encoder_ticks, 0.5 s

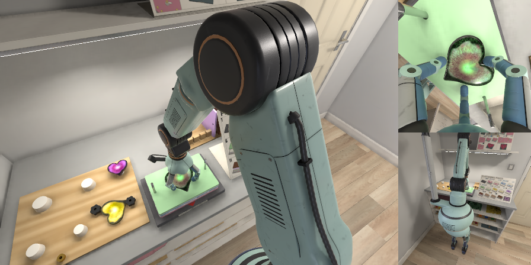R joints -10 23 122 -2 30 71, 396 69 935, 0 0 -100, 51 -86 0, 76, tips 0 -46 147, 41 23 147, -40 22 147. Torso joints 308. Base. Head -27 46. Camera 41 174 1561, 62 -31 -72, -45 -89 0
1937,2309,3435,2026,2388,2852,76,0,-46,147,41,23,147,-40,22,147,308,0,0,2048,1742,2573

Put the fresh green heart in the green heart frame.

1937,2310,3434,2026,2388,2852,86,0,-51,147,44,25,147,-45,26,147,308,0,0,2048,1742,2575
